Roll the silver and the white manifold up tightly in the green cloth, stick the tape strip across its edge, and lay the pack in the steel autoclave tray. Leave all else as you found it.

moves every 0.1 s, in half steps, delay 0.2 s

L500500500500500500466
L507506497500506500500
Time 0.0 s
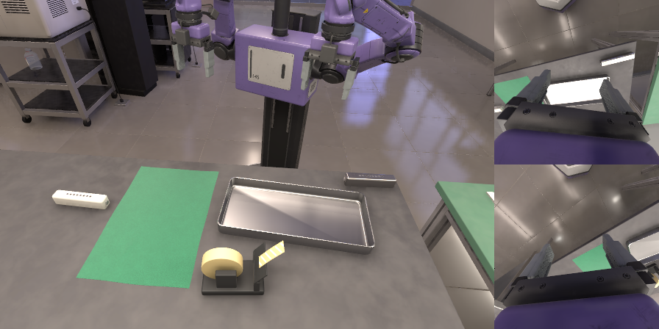C540 R465579450500600500587500451094e482535532 L552575411500600500587500451094e614557454

L518518492500514500500
L542540481500532500500
L569566468500550500500
L592590457500568500500
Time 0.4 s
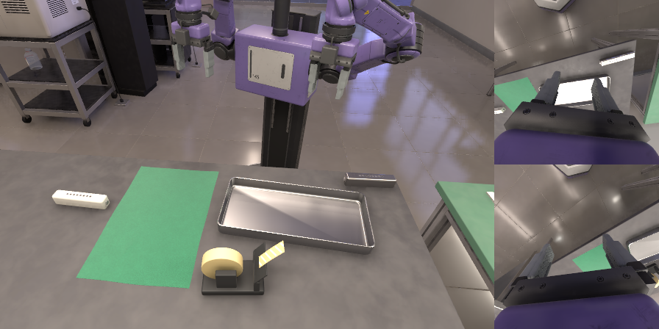C540 R465579451500600500587500451094e482535532 L554577410500600500584500446060e616558454

L611606448500582500500
L618614445500588500500
L621618442500592500500
L620618444499592498500
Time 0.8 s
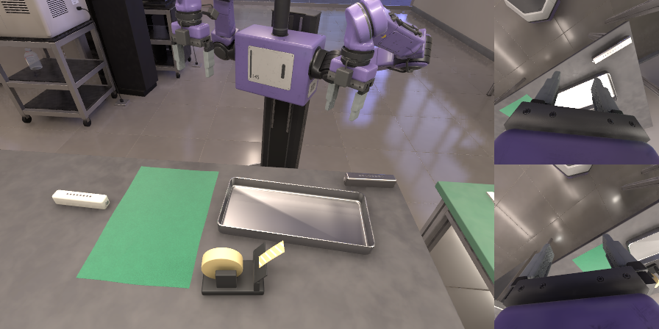C540 R465579450500600500587500451094e482535532 L568591403499600500559500419060e627567455

L620618444499592498500
L607612450499584498500
L591604458499570498500
L563584470500550500500
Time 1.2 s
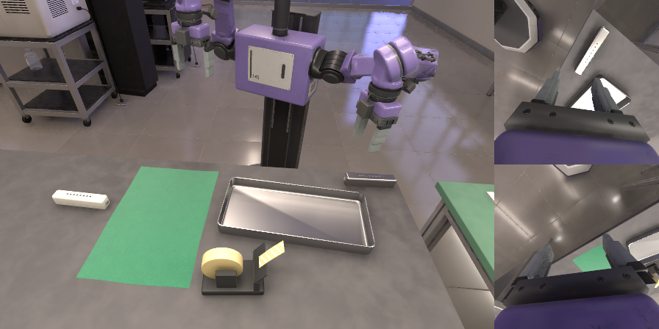C540 R465579450500600500587500451094e482535532 L588611394500600500512500401060e636577458

L538562482500530500500
L518536492
L507518497
hold
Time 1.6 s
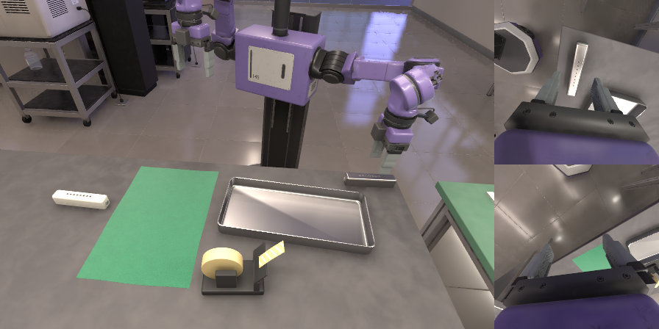C540 R465579450500600500587500451094e482535532 L594620391500600500495500400060e639582459

hold
hold
hold
L496508502
L493520503
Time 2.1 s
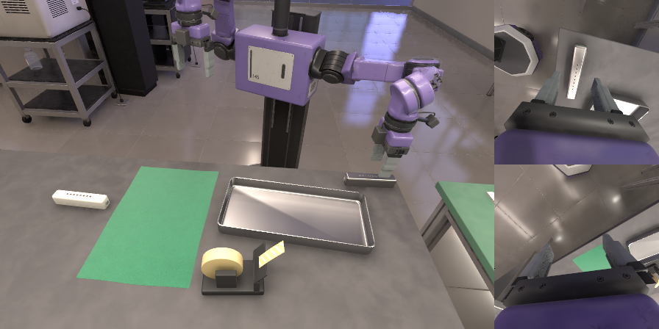C540 R465579450500600500587500451094e482535532 L594621391500600500494500400060e639583459

L486540504
L484556503
L486564502
L490564502
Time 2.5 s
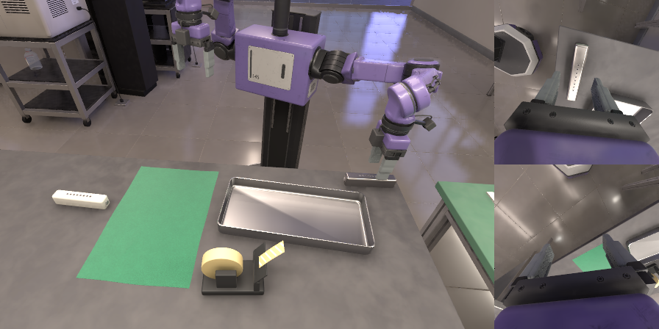C540 R465579450500600500587500451094e482535532 L593626391500600500494500400060e640584459

L495552503
L498538501
L498524501
hold
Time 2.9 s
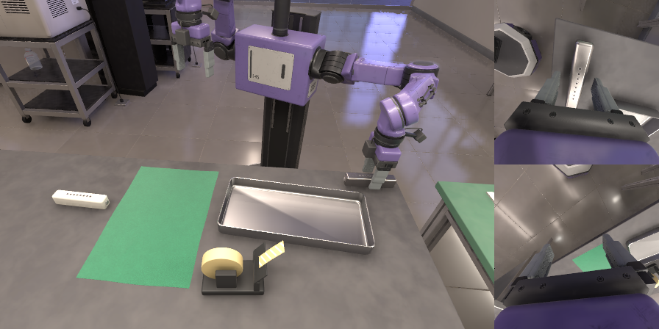C540 R465579450500600500587500451094e482535532 L592634391500600500494500400060e640586459

hold
L500500500500502500460
L500500500500502500460
L500500500500500500460
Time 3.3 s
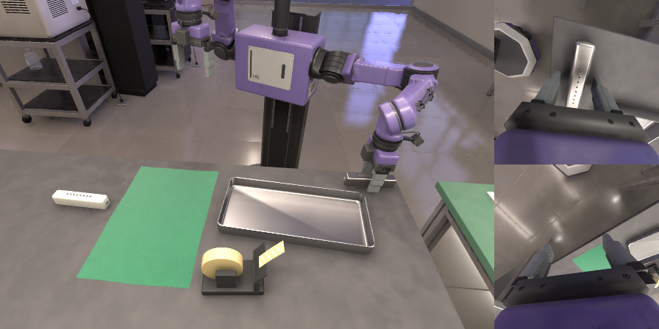C540 R465579450500600500587500451094e482535532 L592635391500600500494500400028e640586459

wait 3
L500486500
L500472500
L500442500
L501420502
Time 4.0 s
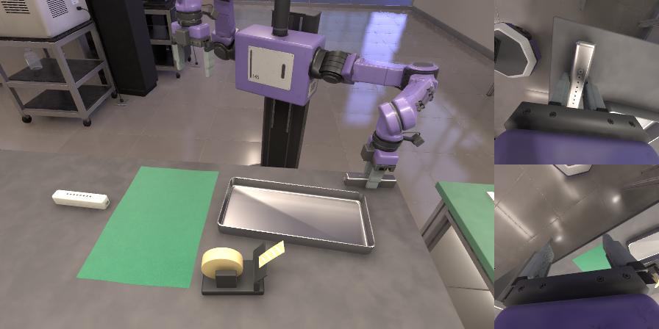C540 R465579450500600500587500451094e482535532 L592634391500600500494500400029e640586459

L499416503
L499426503
L498452501
L500474500
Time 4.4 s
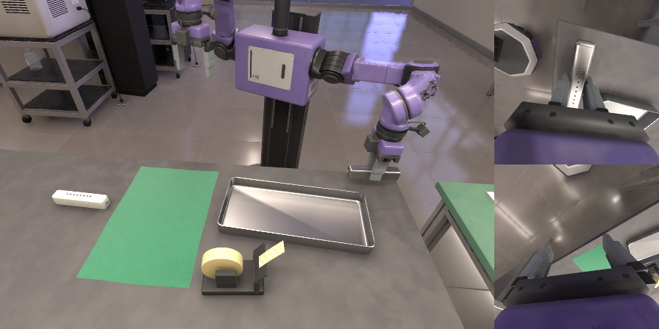C540 R465579450500600500587500451094e482535532 L592625391500600500494500400029e639583459

L500488500
hold
hold
hold
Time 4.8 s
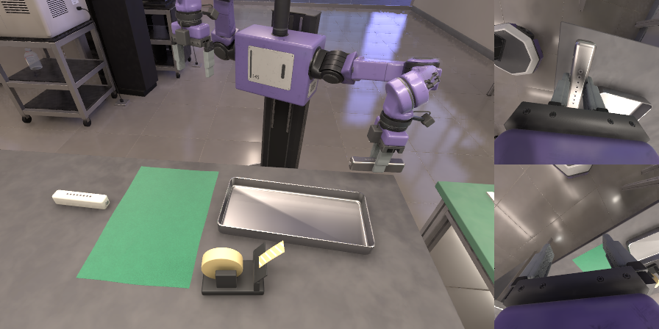C540 R465579450500600500587500451094e482535532 L592620391500600500494500400029e639582459

hold
B505500501
B514500503
B525500507
B536500510
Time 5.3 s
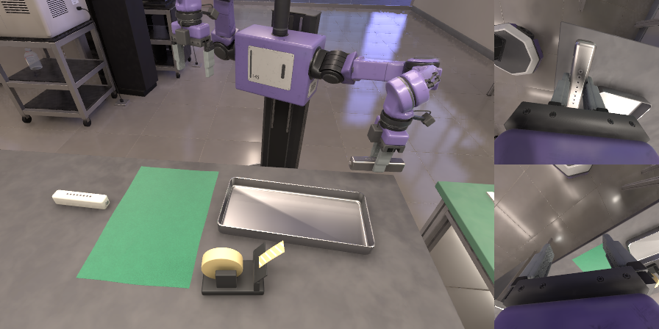C540 R465578449500600500587500451094e481535530 L591620390500600500494500400029e638582457

B546501512
B554501514
B561501515
B567501515
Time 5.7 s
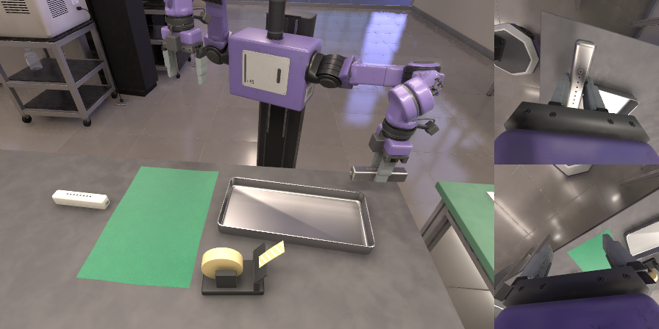C540 R460579431500600500589500454094e474535513 L588620377500600500498500400029e633582446

B572501517
B574501519
B575501519
B574501519
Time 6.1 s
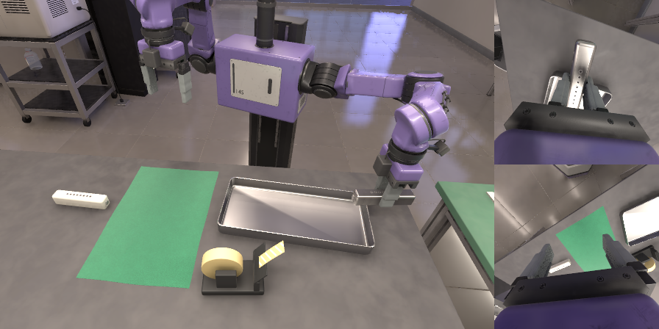C540 R451579399500600500591500458094e463535486 L583620351500600500503500400029e625582426

B572501519
B568501518
B563501516
B557501514
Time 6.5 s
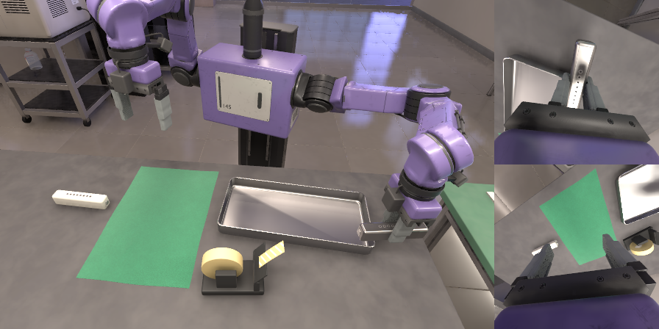C540 R446579370500600500593500463094e453535457 L579620329500600500508500400029e618582405

B549501512
B539501510
B528500506
B518500503
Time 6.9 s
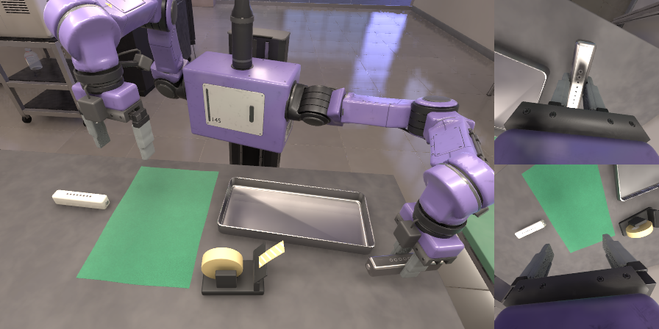C540 R443579350500600500594500466094e446535436 L578621314500600501511501401029e613582390

hold
hold
hold
hold
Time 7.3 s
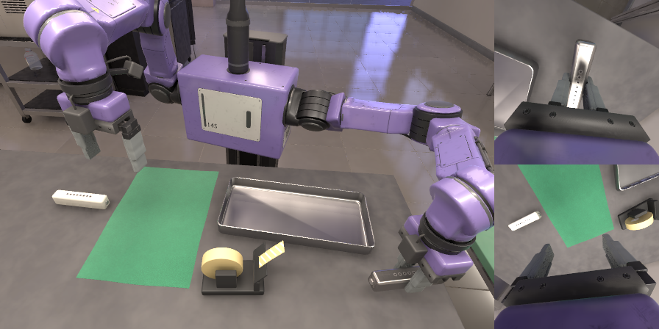C540 R442579347500600500594500466094e445535431 L577620311500600500511500401029e612582386

hold
hold
hold
hold
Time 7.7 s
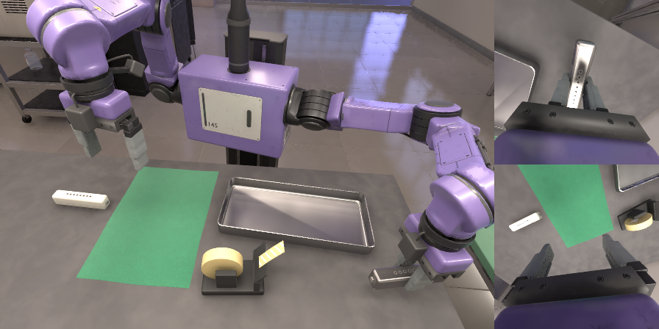C540 R443579348500600500594500467094e445535431 L578620311500600500512500401029e612582386

R485510509500486500466e480492509 L485490507
R466524516500468500500e452486520 L467480511500502500500
R433550531500436500500e409478536 L434460520
R401570548500406500500e371480549 L403442528500504500500
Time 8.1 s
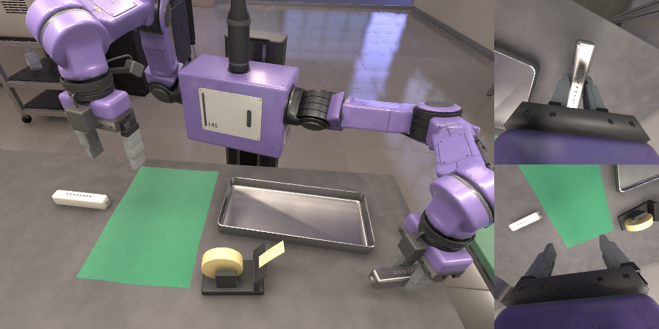C540 R442580348500600500596500471060e443534432 L577620312500600500512500401029e612581386

R378588561500382500500e346488558 L374426537500506500500
R366598567499366498500 L358420542500508500500
R360602570499360498500 L351418545500508500500
R358606570500356500500 L348424547500506500500
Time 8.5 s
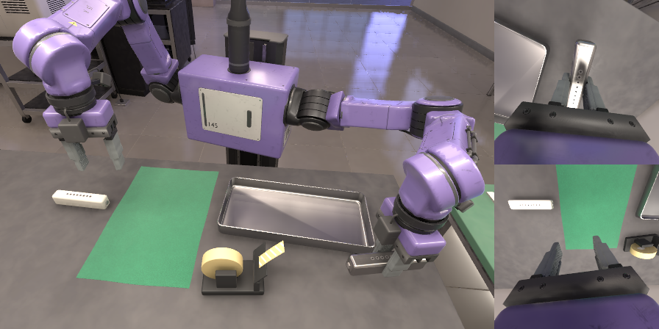C540 R423593357500600500595500531060e423531439 L558609317500600500508500400029e608575383

R359606572500356500500 L344438549500506500500
R363606571500360500500 L338454549500508500500
R379602563500376500500 L334472551501508502500
R400594551500398500500 L329488551501508502500
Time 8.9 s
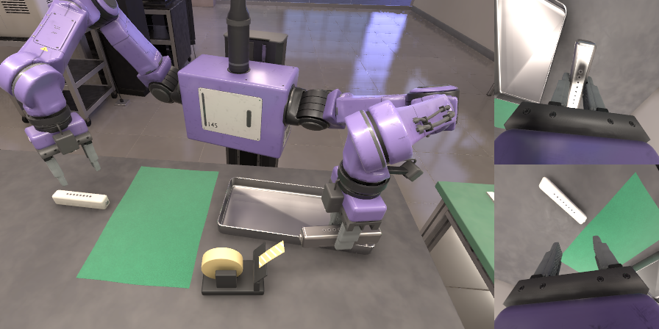C540 R405607366500600500558500581060e402536448 L538600323501600500506500400029e598566378

R434574533501430502500 L329506551501508502500
R463552520501460502500 L333520549501508502500
R484530508 L336536550501508502500
L338548549501508502500
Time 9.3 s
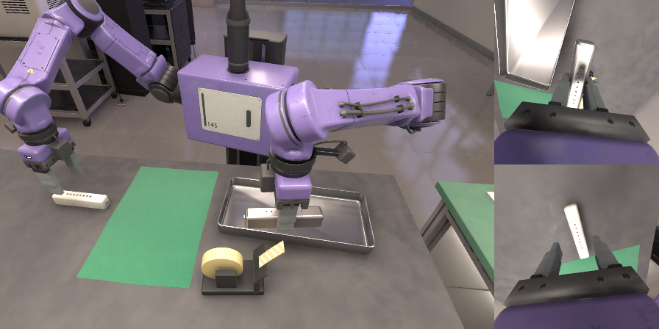C540 R392619372500600500517500599060e392542453 L513600330501600500501500400029e584561371

R499506503500498500500 L336556550499508503500
L336562550499508503500
L335562548499506503500
R500498500 L337564547501506502500
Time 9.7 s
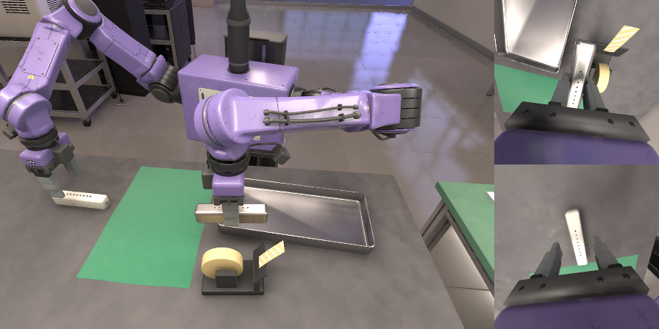C540 R391621373500600500514500599060e391543453 L486608338501600500497500400029e568562365

L337562547501506502500
L339564547501508502500
L348564544499508503500
L365568541
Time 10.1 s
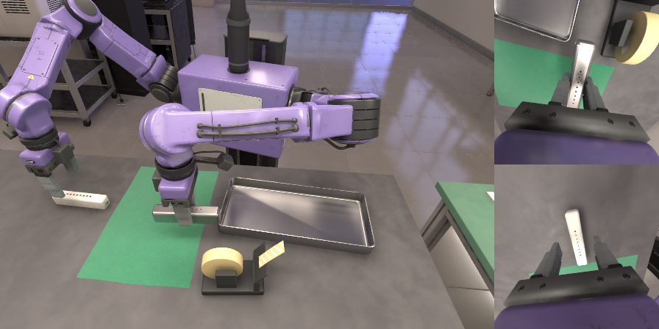C540 R391621373500600500514500599060e391543453 L466616344501600501494501400029e547565362

L397570530499504503500
L431572519
L462568509
L484560503
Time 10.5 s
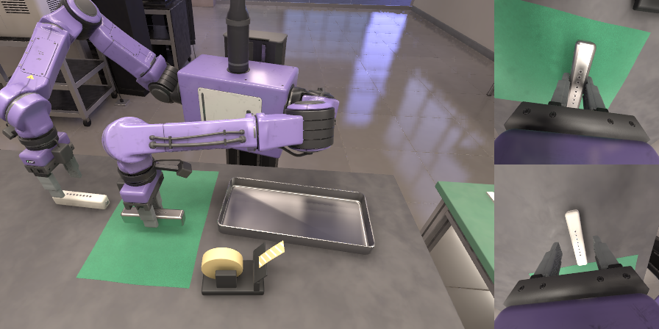C540 R391621373500600500514500599060e391543453 L448626350501600500491501400029e531571363

L494544501
L500528500
L500514500
hold
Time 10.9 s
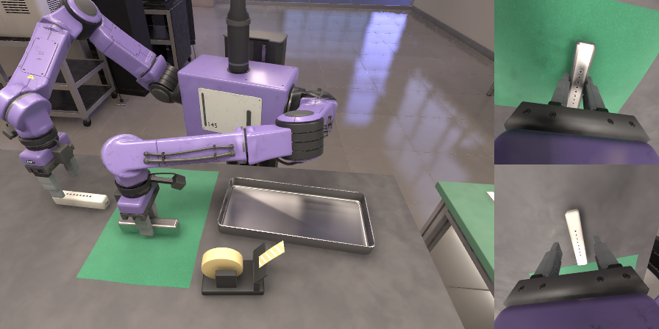C540 R391621373500600500514500599060e391543453 L446635350500600500491500400029e529575362

hold
hold
L500500500500500500510
L500500500500500500508
hold
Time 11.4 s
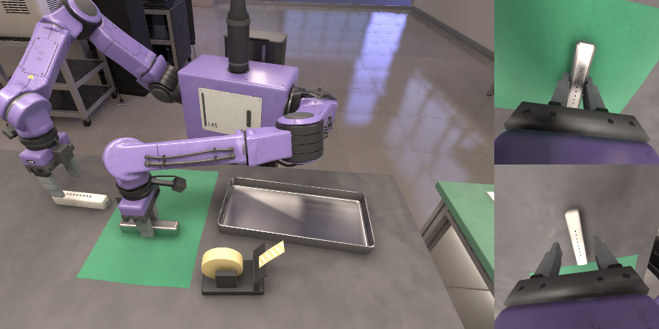C540 R391621373500600500514500599060e391543453 L446635350500600500491500400033e529576362

hold
R500502500
R504510500e505496497 L502492499
R511520499 L502482499
R519538498500498500500 L506464499
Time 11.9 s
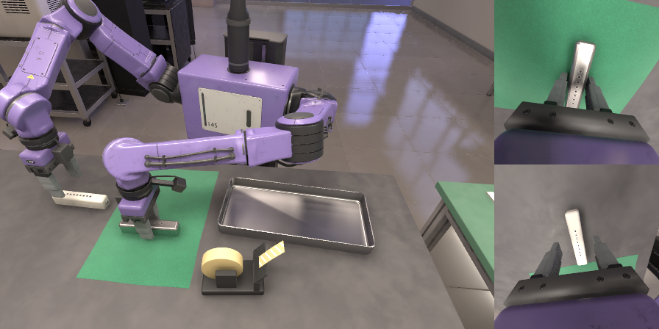C540 R391621373500600500514500599060e391543453 L446635350500600500491500400037e529576362

R523554498 L513450499
R521564497 L525442497
R515564500 L536442497
R508552498 L540454497
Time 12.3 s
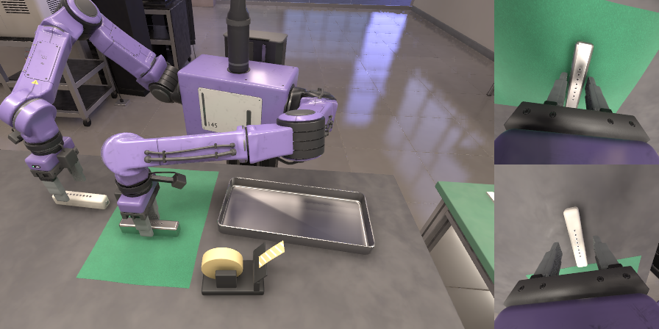C540 R394628372500600500513500599060e391544451 L447629350500600500491500400037e530573362

R504540500 L537466498
L526482499
hold
R500504500
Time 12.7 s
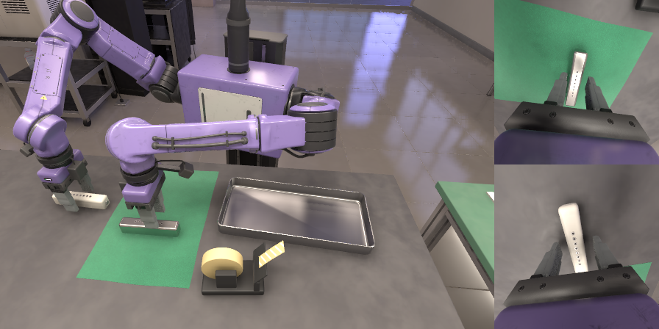C540 R395635372500600500513500599060e390545448 L453623349500600500491500400037e536569362

R500502500500500500460
R500500500500500500460
R502500499500500500460
R500500500500500500490
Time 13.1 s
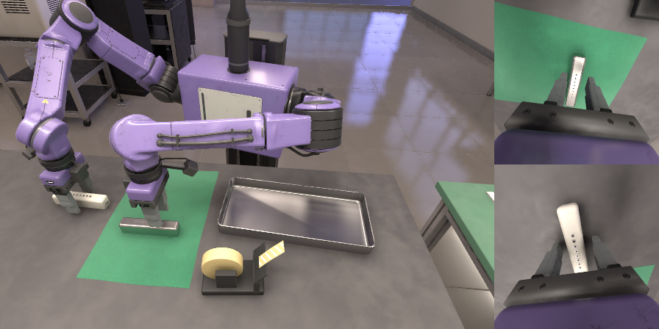C540 R395635372500600500513500599028e390546448 L453623349500600500491500400037e536569362

R500500500500500500490
R500500500500500500490
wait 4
R500488500 L504500485500500500488
R504476500 L508502465
R520460495 L518504430
R544448490500498500500 L528508399
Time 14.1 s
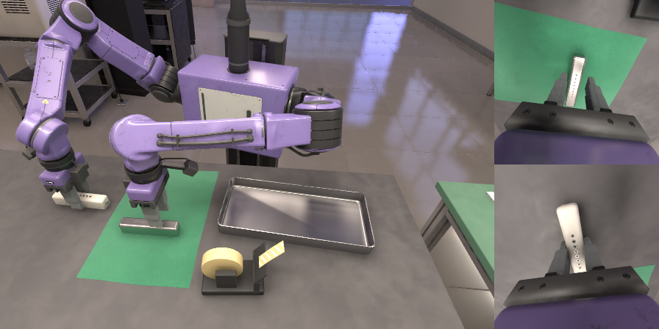C540 R395634372500600500513500599028e390545449 L453623348500600500491500400025e536569362

R580446483 L535512376
R615450477 L536514369
R643456471500496500500 L531514386
R660464469e568472453 L523512412
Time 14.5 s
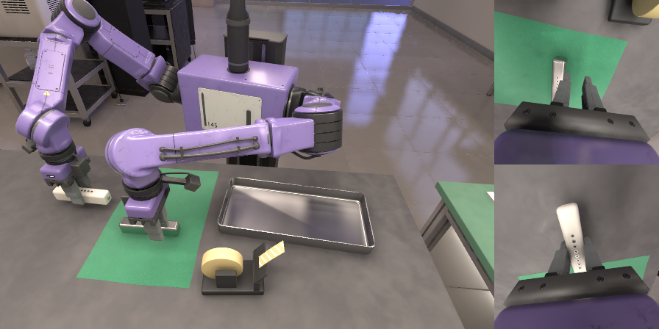C540 R402628371500600500513500599028e394542448 L457624335500600501491501400025e536571361

R666470469500496500500 L515506447
R668480468500496500500 L509502472
R656498471
R636520474499496498500
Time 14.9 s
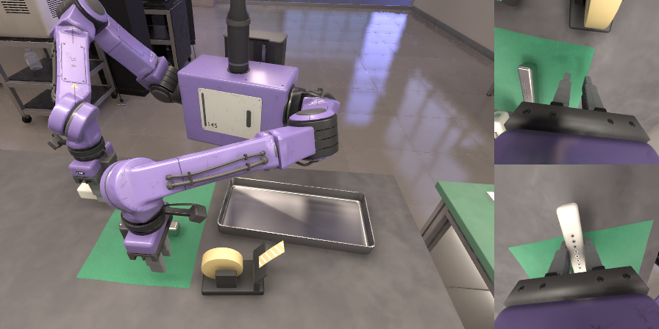C540 R427622365499600500511500599028e404538440 L461626321500600501491501400025e535573361

R600544482
R565560487
R532564494 L498500501
R514558498
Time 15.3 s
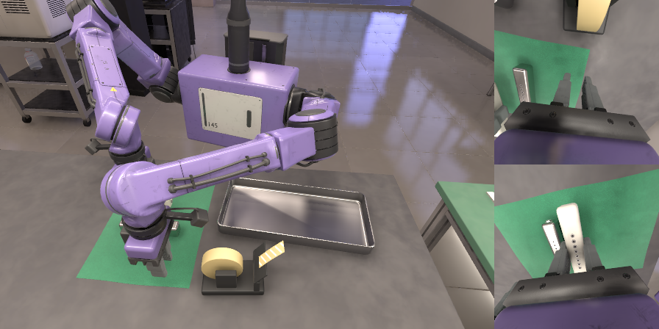C540 R444625362499600500509500600028e412539432 L461626321500600500491500400025e535573361

R504542500
R503528501
R500514500
hold
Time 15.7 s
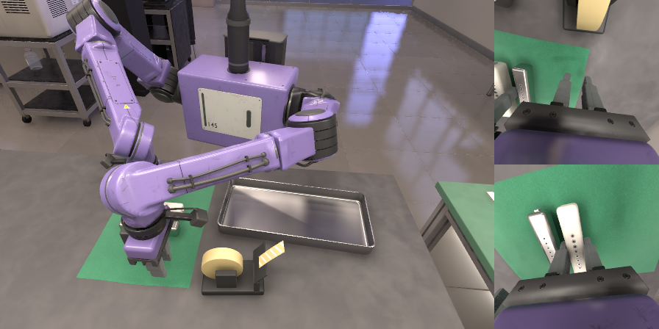C540 R447634362500600500509500600028e412541428 L461626321500600500491500400025e535573361

hold
R500500500
hold
hold
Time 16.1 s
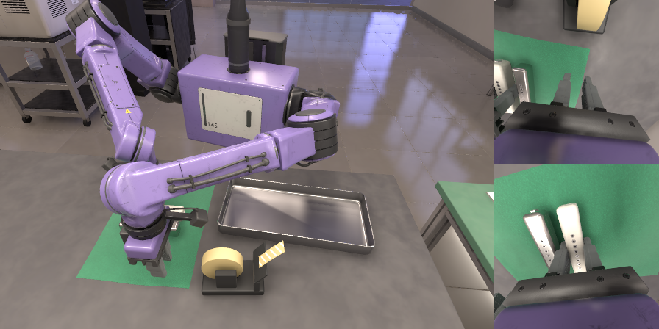C540 R447635362500600500509500600028e412542428 L461626321500600500491500400025e535573361

R500500500500500500510
R500500500500500500508
hold
hold
R500496500
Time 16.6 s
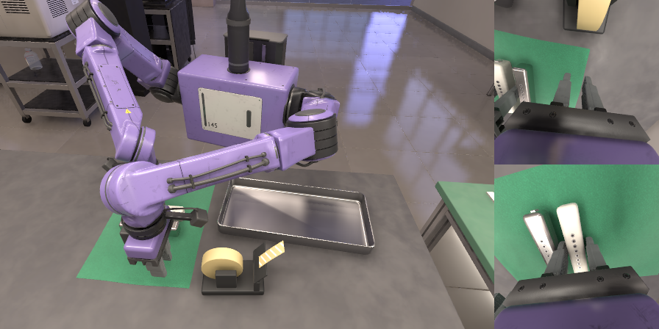C540 R447635362500600500509500600036e412542428 L461626321500600500491500400025e535573361

R500488500
R499474498
R500460496e509488514
R499452487
R498450477
R498458472
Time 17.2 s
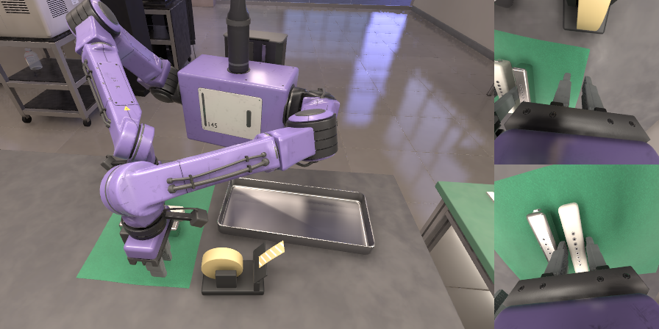C540 R447631361500600500509500600036e413540430 L461626321500600500491500400025e535573361

R498470468
R499484474500500500540
R500492485500500500540
R499498494500500500540
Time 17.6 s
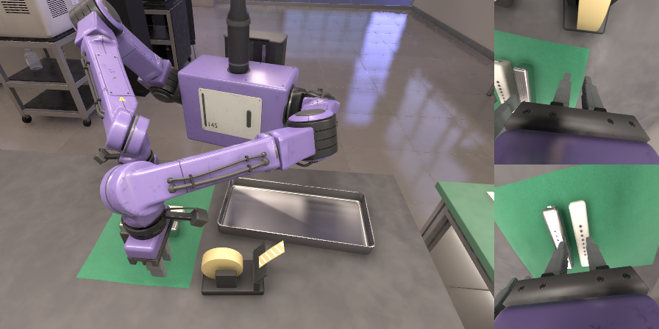C540 R446625357500600500509500600048e414540429 L461626321500600500491500400025e535573361

R499498498500500500518
hold
hold
hold
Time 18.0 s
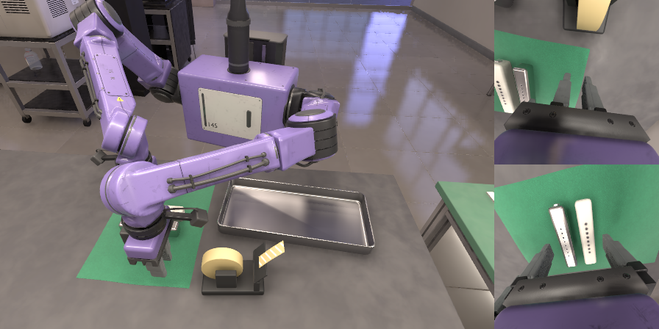C540 R446625356500600500509500600094e415541428 L461626321500600500491500400025e535573361

hold
R500506500
R500512500
R500526500
R497536499500502500500
R497544499
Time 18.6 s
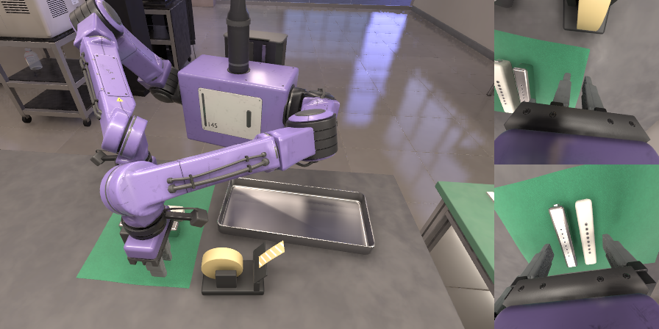C540 R446626356500600500509500600094e414541427 L461626321500600500491500400025e535573361

R500544500
R500538500
R500528500
R500518500
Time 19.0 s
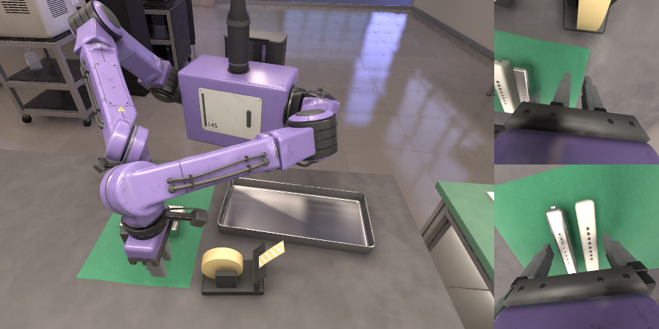C540 R446632356500600500510500600094e414543425 L461626321500600500491500400025e535573361

hold
hold
R500500500500500500464
hold
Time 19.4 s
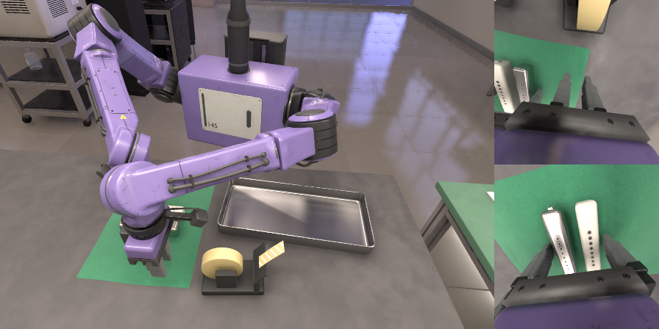C540 R446635356500600500510500600094e414544424 L461626321500600500491500400025e535573361

R500500500
hold
hold
hold
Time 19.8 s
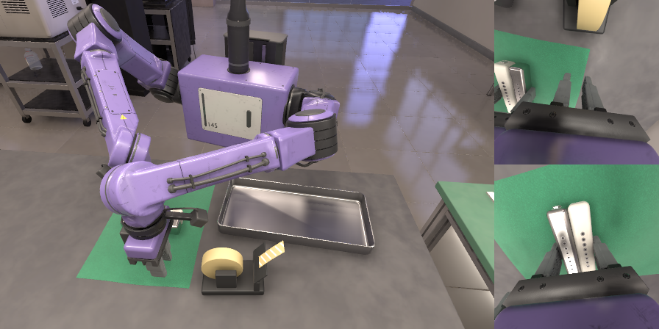C540 R446635356500600500510500600058e414544424 L461626321500600500491500400025e535573361

R500500500500500500510
hold
hold
hold
R500492500 L501506502
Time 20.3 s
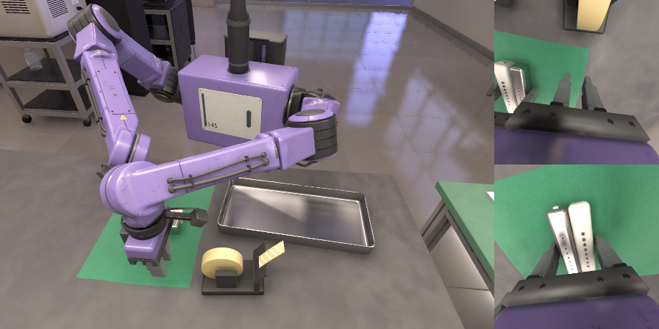C540 R446635356500600500510500600068e414544424 L461626321500600500491500400025e535573361

R500480500 L502520504
R495462494 L504538505500502500500
R485442478 L506556504
R467436449 L505560502
